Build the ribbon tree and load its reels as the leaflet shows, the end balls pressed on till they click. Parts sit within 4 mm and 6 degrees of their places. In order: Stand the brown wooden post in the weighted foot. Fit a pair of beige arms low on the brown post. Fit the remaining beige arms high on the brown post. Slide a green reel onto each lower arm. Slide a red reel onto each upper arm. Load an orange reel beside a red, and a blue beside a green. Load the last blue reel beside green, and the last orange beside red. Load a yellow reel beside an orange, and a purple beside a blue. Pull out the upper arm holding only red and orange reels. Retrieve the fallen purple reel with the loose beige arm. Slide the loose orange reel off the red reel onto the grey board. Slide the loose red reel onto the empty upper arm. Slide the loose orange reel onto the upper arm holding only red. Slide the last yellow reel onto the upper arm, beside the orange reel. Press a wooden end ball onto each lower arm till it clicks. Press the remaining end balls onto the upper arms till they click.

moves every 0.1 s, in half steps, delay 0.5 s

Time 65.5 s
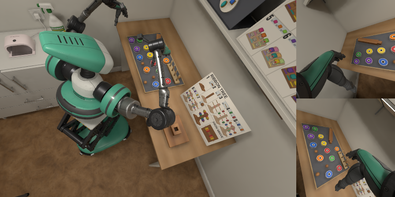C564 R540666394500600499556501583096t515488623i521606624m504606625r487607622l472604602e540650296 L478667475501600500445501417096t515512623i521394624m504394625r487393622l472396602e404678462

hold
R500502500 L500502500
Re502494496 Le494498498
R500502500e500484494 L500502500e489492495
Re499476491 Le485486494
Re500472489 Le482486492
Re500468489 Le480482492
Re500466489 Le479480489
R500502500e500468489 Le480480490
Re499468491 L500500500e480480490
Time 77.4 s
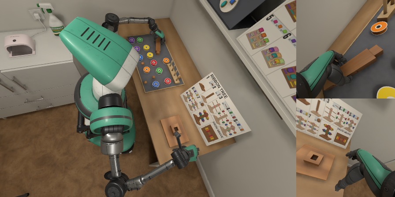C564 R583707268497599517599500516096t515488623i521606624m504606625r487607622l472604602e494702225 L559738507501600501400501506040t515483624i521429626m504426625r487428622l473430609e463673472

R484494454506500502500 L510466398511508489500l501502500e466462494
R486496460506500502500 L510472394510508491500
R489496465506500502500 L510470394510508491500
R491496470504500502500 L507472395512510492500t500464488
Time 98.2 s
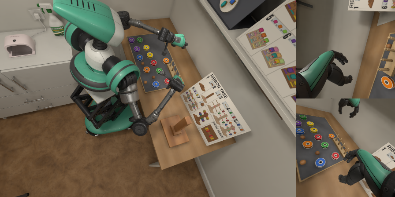C564 R569703373486598511559499581049t515517624i524580626m506580625r490540565l479539559e521714303 L582681442522581555403516516043t515480624i523423626m506422625r490460565l479461559e483665471

R546522567496486490500t500499501i500498500m500499501r500500501l501500500 L503556503468488508500i500501500m500501500e495496507
R546522567496488490500t500501501i500495500m500496501r500500501l500500501 L502556505468486508500t501490498i500505499m500505499r500499498l500500498e495510507
R540518560498488490500t500499500i500499500m500500501l500500501 L500552504468488508500t500499500i500501500m500501500r500499500l500500499e498526506
R533516551499490493500t500509498i500496499m500496499r500500499l500500499 L500550504471490507500t500497500i500502500m500501500e498534506
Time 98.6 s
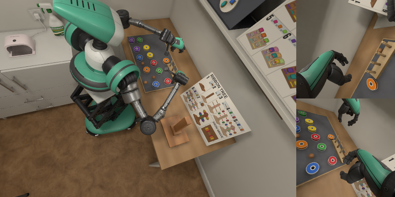C564 R578708386490599507551500586034t516525623i523574625m506573624r490540565l479539559e531706302 L582693442513592537401512504035t515477624i523428625m506427625r490460566l479461560e482664472

R523510538500494494500t499500500i500499500m500498500r499500500l501500500e530434512 L501538503479492504500t499504501i500499501m500500501r500500501l500500501
R518506520t500502500i500498500m500497499r500500499e514468508 L500526500486494503500
R509502510503498499500t500496501i500500501m500499500r500500501l500500501e507488505 L500512500
L500500500497498501500
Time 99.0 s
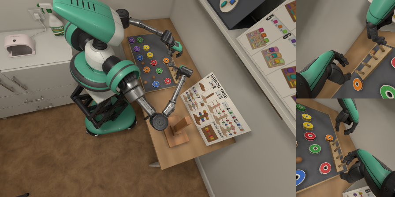C564 R588713400496600502542500591031t515525625i523570625m506571626r490540566l479539560e544692305 L583706442505599515400506492024t516471623i523433625m506431624r490459565l479461559e481665473

R500500500501500498500
hold
hold
hold
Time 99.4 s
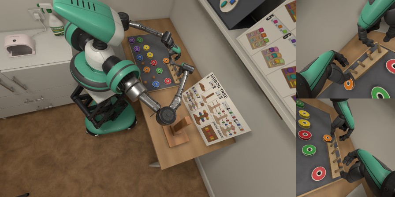C564 R592715407499600501538500592025t515528624i523568625m506568625r490540566l479539559e551677307 L583714442501600500401501486027t515474624i523432626m506432625r490459566l478461560e480671474

hold
hold
hold
R498498504
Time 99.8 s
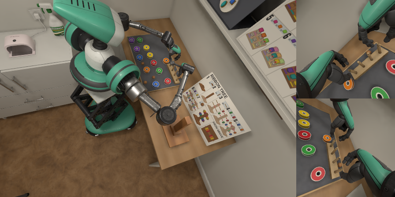C564 R593715407499600501538499593027t515526624i523568626m506568625r490540566l479539560e551676307 L583714442500600499401500486028t515474624i523432626m506432625r490459566l478461560e480671474

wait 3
R503516499499500502500 L501516503
R505534498497498503500 L502534505
R504548500 L501548503499500497500
R502552501500500500500t500503500i500496499m500498500 L502550501t500497500i500504500m500503500
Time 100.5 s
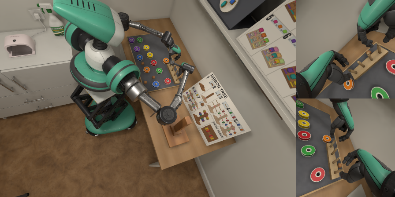C564 R592715407499600501538499593027t515526624i523568626m506568625r490540566l479539560e551676307 L583714442500600500401500486028t515474624i523432626m506432625r490459566l478461560e480671474

R498548499t500505500i500493499m500496500 L500546500500500500500t500495500i500506500m500505500
R498536499t500505500i500494500m500496500 L498536499t500495500i500507500m500505500
R498520499t500504500i500496500m500496500 L498520499t500496500i500507500m500505500
Rt500504500i500496500m500496500 Lt500496500i500507499m500505500
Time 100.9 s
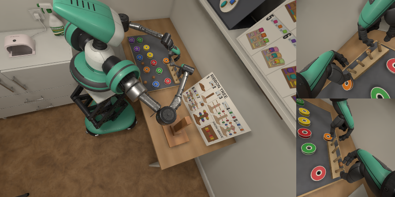C564 R593720407498600500537501593027t515526624i523568626m506568625r490540566l479539560e551678308 L583719443500600500401500486028t515474624i523432626m506432625r490459566l478461560e480673474

Rt500504500i500495500m500496500 Lt500496500i500507499m500505500
R500498500t500504500i500495500m500496500 Lt500496500i500506500m500505500
Rt500504500i500495500m500496500 Lt500496500i500505500m500505500
Rt500505500i500495500m500496500 Lt500499500i500504500m500506500
